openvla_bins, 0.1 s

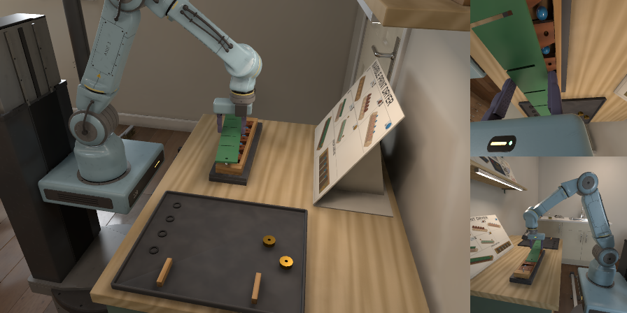R 17 -78 1031, -2 85 53, 100 6 -6, 55. Base. Camera 575, 2 -85 -53

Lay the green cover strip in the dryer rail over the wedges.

129 126 135 128 133 131 161 128 128 128
